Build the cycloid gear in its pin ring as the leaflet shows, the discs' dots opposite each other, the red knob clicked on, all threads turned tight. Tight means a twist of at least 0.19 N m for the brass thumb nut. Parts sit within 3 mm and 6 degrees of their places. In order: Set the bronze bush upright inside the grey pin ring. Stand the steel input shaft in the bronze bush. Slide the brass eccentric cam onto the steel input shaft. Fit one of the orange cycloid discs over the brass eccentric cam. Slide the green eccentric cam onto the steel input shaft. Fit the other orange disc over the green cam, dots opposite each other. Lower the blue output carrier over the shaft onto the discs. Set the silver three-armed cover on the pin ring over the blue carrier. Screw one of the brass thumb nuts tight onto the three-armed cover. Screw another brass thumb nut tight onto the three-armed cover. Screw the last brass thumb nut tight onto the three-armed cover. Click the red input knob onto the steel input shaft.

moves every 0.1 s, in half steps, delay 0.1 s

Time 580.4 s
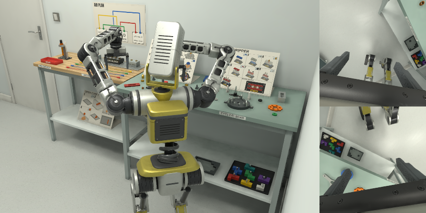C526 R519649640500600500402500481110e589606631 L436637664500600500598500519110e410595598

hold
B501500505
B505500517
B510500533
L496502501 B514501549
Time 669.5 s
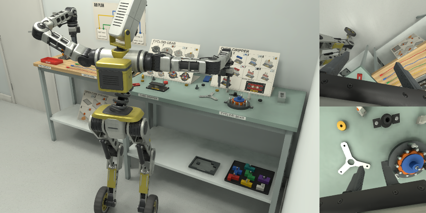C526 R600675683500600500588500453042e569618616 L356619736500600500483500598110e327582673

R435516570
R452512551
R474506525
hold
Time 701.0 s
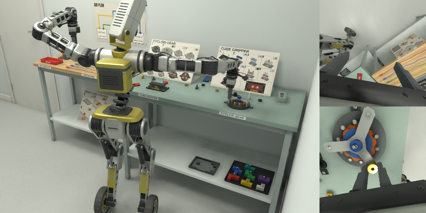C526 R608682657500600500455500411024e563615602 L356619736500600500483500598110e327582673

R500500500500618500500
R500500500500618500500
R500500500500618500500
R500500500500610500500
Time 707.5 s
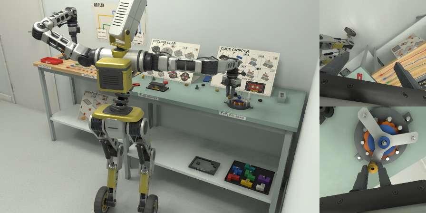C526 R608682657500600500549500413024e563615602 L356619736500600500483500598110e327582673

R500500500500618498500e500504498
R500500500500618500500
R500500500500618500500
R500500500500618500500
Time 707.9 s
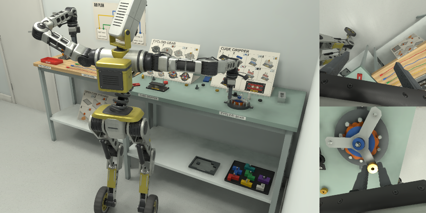C526 R608682657500600500465500406024e563615602 L356619736500600500483500598110e327582673

R500500500500618500500
R500500500500618500500e500500500
R500500500500618500500
R500500500500618500500
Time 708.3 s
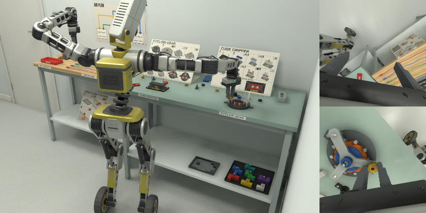C526 R608682657500600500406500466024e563614602 L356619736500600500483500598110e327582673

R500500500500592500500e500500500
R500500500500546500500
hold
hold
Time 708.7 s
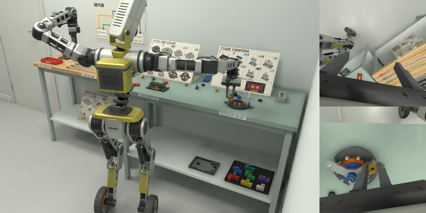C526 R608682657500600500404500528024e563614602 L356619736500600500483500598110e327582673

hold
R500500500500500500510
hold
hold
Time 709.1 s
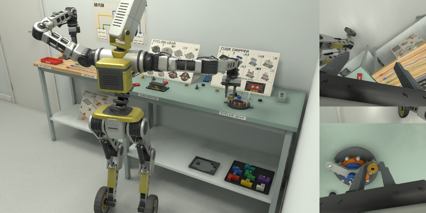C526 R608682657500600500404500528034e563614602 L356619736500600500483500598110e327582673

hold
R500500500500474500500
R500500500500430500500
R500500500500400500500e500504498
R500500500500390500500
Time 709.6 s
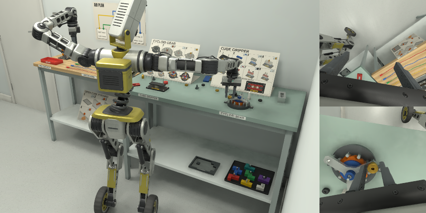C526 R608682657500600500401500515034e563614602 L356619736500600500483500598110e327582673

R500500502500388500500
R500502500500388500500e500502500
R500500500500388500500
R500500500500388500500
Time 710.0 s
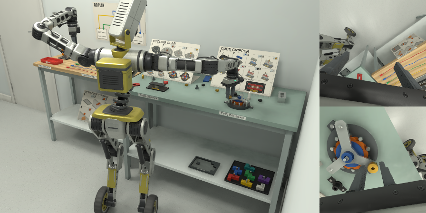C526 R608682657500600500421500439034e563615602 L356619736500600500483500598110e327582673

R500500500500388500500e500504498
R500500500500386500500
R500500500500386500500
R500500500500388500500
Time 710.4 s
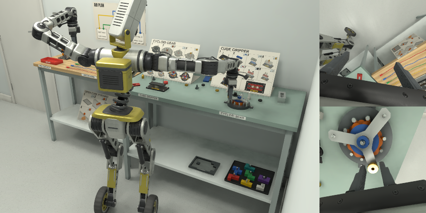C526 R608682657500600500501500400034e563615602 L356619736500600500483500598110e327582673

R500500500500388500500e500508498
R500500500500388500500
R500500500500388500500
R500500500500388500500
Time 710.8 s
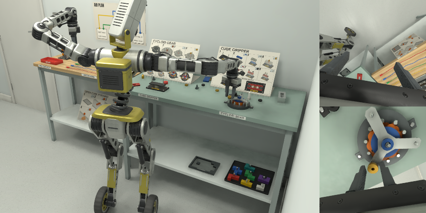C526 R608682657500600500574500433034e563616602 L356619736500600500483500598110e327582673

R500500500500388500500
R500500500500388500500e500506498
R500500500500388500500
R500500500500388500500
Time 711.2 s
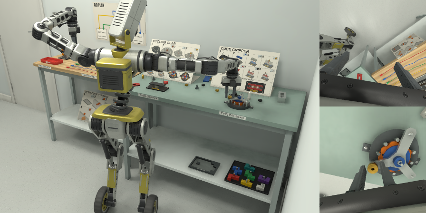C526 R608682657500600500600500509034e563616602 L356619736500600500483500598110e327582673

R500500500500388500500
R500500500500386500500e500506498
R500500500500386500500
R500500500500388500500
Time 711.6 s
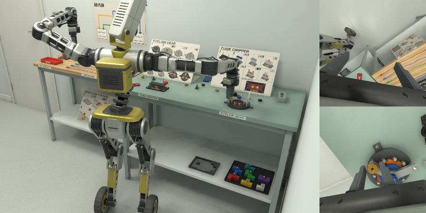C526 R608682657500600500569500573034e563616602 L356619736500600500483500598110e327582673

R500500498498414500500
R500500500500456500500
hold
hold
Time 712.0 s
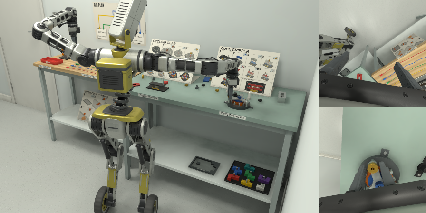C526 R608682657500600500505500600034e563616602 L356619736500600500483500598110e327582673

hold
R500500500500500500467
hold
hold
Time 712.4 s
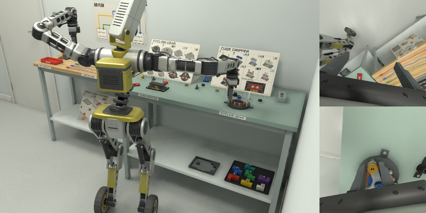C526 R608682657500600500504500600024e563616602 L356619736500600500483500598110e327582673

hold
R500500500500526500500
R500500500500568500500e500502500
R500500500500600500500
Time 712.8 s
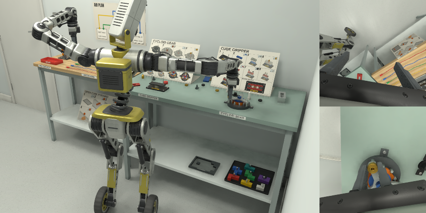C526 R608682657500600500511500599024e563616602 L356619736500600500483500598110e327582673

R500500500500610500500
R500500500500612500500e500504498
R500500500500612500500
R500500500500614500500
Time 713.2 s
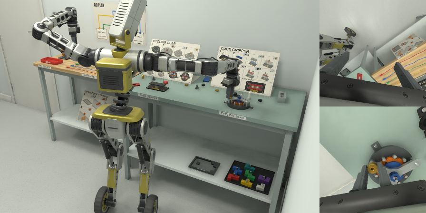C526 R608682657500600500583500556024e563616602 L356619736500600500483500598110e327582673

R500500500500614500500
R500500500500612500500e500502500
R500500500500612500500
R500498500500612500500
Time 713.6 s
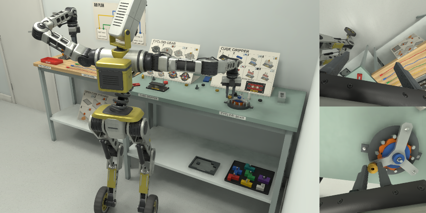C526 R608682657500600500597500477024e563616602 L356619736500600500483500598110e327582673

R500498500500612500500
R500498500500612500500e500500500
R500498500500612500500
R500498500500612500500
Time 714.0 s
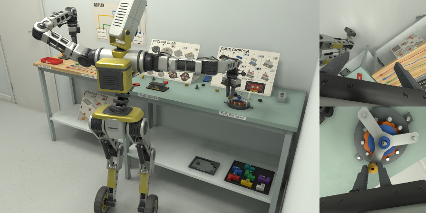C526 R608682657500600499549500413024e563615602 L356619736500600500483500598110e327582673

R500498500500614500500e500504498
R500498500500614500500
R500498500500614500500
R500498500500614500500
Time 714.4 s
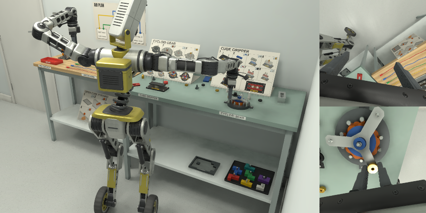C526 R608682657499600500470500405024e563615602 L356619736500600500483500598110e327582673

R500498500500616500500
R500500500500616500500e500500500
R500500500500616500500
R500500502500614500500e500502500
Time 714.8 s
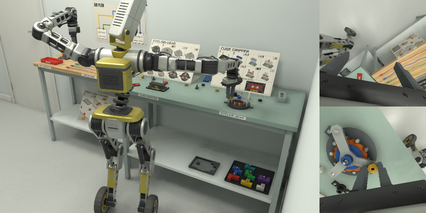C526 R608682657500600500410500457025e563614602 L356619736500600500483500598110e327582673

R500500500500616500500
R500500500500590500500
R500500500500548500500
hold
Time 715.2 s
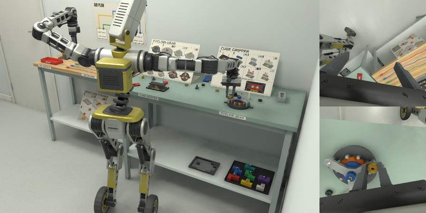C526 R608682657500600500403500525024e563614602 L356619736500600500483500598110e327582673

R500500500
hold
R500500500500502500510
R500500500500502500509
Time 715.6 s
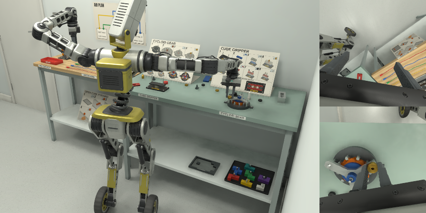C526 R608682657500600500404500527025e563614602 L356619736500600500483500598110e327582673

hold
hold
R496484503500496500500
R492454510500490500500e500502498
